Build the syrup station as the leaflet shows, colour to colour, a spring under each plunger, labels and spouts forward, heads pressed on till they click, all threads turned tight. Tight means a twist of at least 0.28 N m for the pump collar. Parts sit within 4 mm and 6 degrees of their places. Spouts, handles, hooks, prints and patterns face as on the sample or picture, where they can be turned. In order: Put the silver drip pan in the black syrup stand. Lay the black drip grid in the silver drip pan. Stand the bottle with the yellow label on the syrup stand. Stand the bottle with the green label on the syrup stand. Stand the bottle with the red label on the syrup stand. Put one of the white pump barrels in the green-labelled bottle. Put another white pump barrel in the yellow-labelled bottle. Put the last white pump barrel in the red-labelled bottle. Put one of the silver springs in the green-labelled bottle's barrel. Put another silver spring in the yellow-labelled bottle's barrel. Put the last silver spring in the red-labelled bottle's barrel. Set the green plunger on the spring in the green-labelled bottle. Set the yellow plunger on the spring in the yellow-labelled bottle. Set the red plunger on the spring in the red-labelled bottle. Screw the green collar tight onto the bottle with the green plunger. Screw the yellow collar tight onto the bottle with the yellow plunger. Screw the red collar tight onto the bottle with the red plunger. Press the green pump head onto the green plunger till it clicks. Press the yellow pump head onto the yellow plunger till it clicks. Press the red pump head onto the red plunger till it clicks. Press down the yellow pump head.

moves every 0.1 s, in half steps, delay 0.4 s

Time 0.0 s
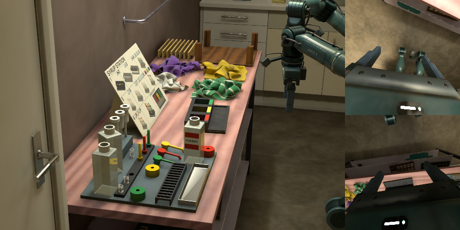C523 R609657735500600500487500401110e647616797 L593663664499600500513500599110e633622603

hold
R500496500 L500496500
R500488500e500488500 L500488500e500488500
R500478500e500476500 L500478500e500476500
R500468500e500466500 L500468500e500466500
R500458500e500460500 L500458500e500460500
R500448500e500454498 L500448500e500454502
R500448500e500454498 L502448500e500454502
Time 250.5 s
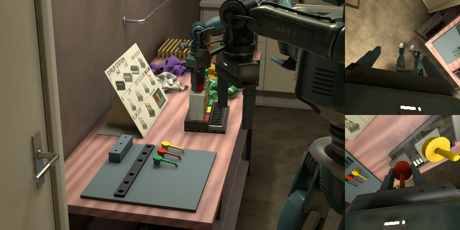C523 R526681749500600500571500570043e594599733 L534613522499600500468500595110e598572485

R498502500498614502500
R498502498498612500500e498498500
R498502498498588500500
R498502500500548502500
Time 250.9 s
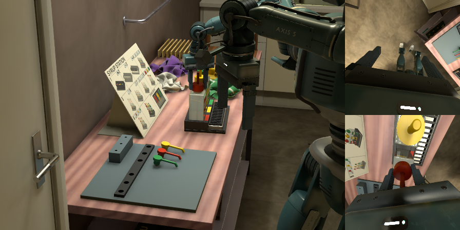C523 R526681749500600500600500502044e593599733 L534614522499600500468500595110e598573485

hold
R500500502500506500500
hold
hold
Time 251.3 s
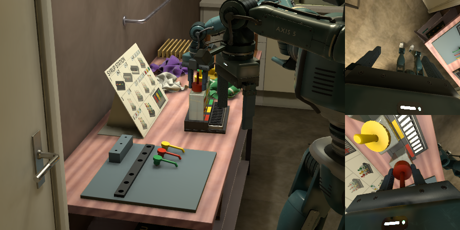C523 R525681748500600499585500447044e593598733 L534614522499600500468500595110e598572485

hold
hold
R502500504
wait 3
R502500502500504500512
hold
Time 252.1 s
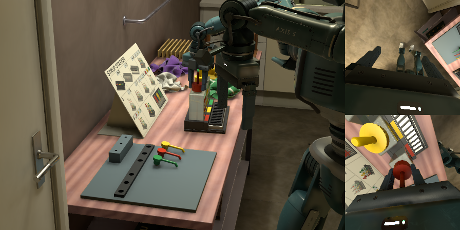C523 R526681749499600499585500447043e593598733 L534614522499600500468500595110e598572485

hold
hold
hold
hold
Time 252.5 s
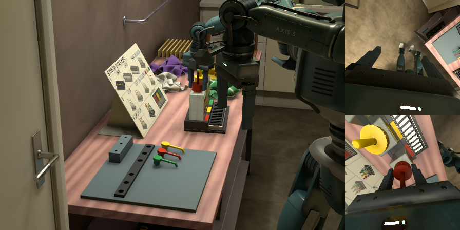C523 R526681749499600499584500446055e593598733 L534614522499600500468500595110e598572485

hold
hold
R498500498
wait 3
R500480500
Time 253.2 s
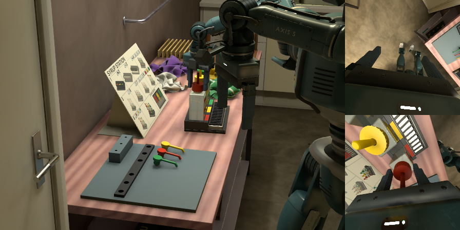C523 R526681749499600499584500445055e593598733 L534614522499600500468500595110e598572485

R500460498500498500500
R496452488502488500500
R489456474502476498485
R481476455502468498500
R478496443502464498500
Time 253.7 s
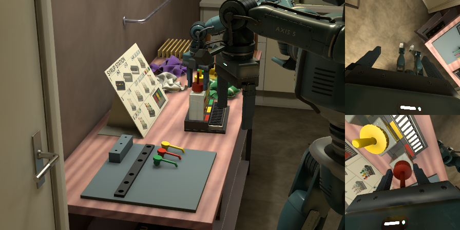C523 R525678749499600499584500445055e594597733 L534614522499600500468500595110e598572485

R476508437504462498500
R474514437504462498500e476514503
R476520439502462500500
R474522439502462500500
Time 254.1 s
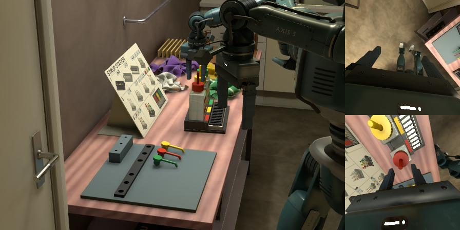C523 R523671742500600501593500462040e593596733 L534614522499600500468500595110e598572485

R476524439504462500500
R476524441504462500500
R476526441502462500500
R476526441502462500500
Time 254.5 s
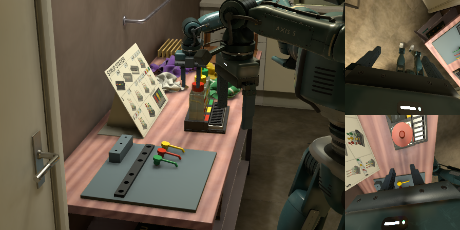C523 R517674728500600503600500490040e587598733 L534614522499600500468500595110e598572485

R476526443502462500500
R476526441504462502500
R476528441504462502500
R476528441502462502500
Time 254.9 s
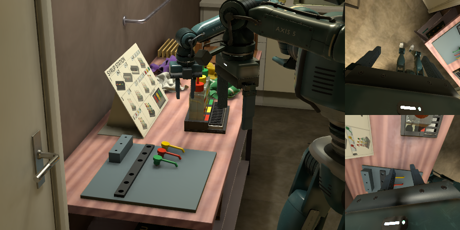C523 R512679715499600506598500519040e578600733 L534614522499600500468500595110e598572485

R476528441502462502500
R476528441502462502500
R476528441502462502500
R476528443502462502500
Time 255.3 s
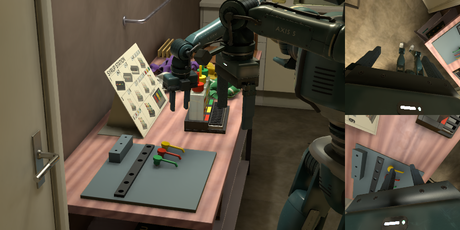C523 R506685703496600508588500547040e568604731 L534614522499600500468500595110e598572485

R476528443502462502500
R476528443502462504500
R476528441502462504500
R476530441502462504500
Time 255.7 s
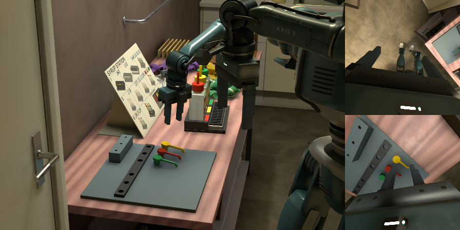C523 R501692690492599508571500570040e558609727 L534614522499600500468500595110e598572485

R476532441502462504500
R478532443502464504500
R481530455500472502500
R487524470500480502500
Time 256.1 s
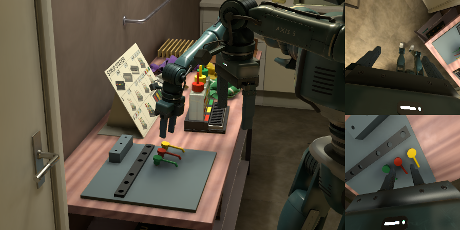C523 R495698677488599507548500588040e549615722 L534614522499600500468500595110e598572485

R492514484500490502500
hold
hold
hold
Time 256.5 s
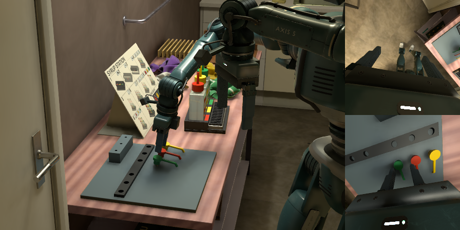C523 R491705667485599505526499597040e542620716 L534614522499600500468500595110e598572485

hold
R498514502
R494530502500498500500
R494536502
R494530500
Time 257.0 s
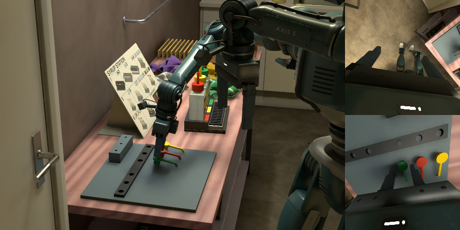C523 R490706665484599504523499597040e542620715 L534614522499600500468500595110e598572485

R498518500
hold
hold
R500500500500500500486
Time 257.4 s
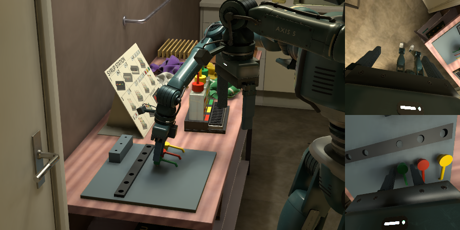C523 R489712666484599504522499597040e540623714 L534614522499600500468500595110e598572485

hold
hold
hold
hold
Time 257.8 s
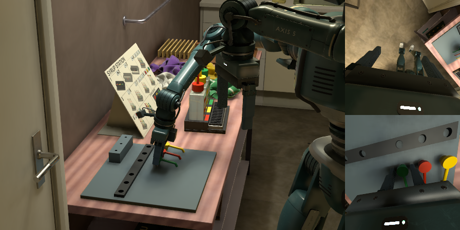C523 R489713666484599504522499597040e540623713 L534614522499600500468500595110e598572485

hold
R502480500500500500490
R506460504500500500490
R511442522500500498490
R517434547
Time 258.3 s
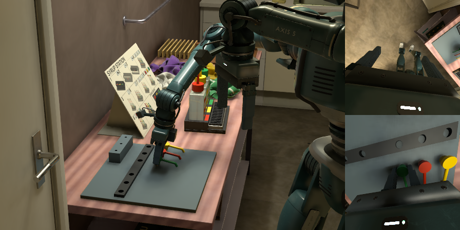C523 R489713666484599504522499597028e540623713 L534614522499600500468500595110e598572485

R520432567498498498500
R526438581498498496500
R529442587
R529446587500498496500
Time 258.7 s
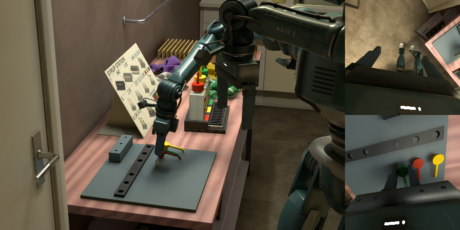C523 R491702670485599504522499597028e545618719 L534614522499600500468500595110e598572485

R529448589500498496500e573466530
R529450591500498496500e575472526
R531452591500500496500e575476520
R531454591500500496500
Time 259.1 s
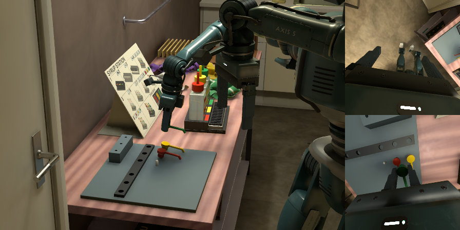C523 R498689689487599503521500598028e561608728 L534614522499600500468500595110e598572485

R531456593500498496500
R529454593500498496500
R529454595500500496500
R531456593500500496500
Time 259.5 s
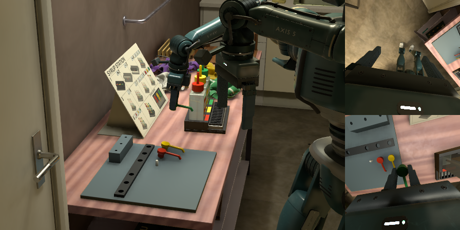C523 R504678708489599502520500598028e577602733 L534613522499600500468500595110e598572485

R531458595500498496500e540492499
R531458595e534496499
R531460593500498496500e526496499
R531462595e514500500
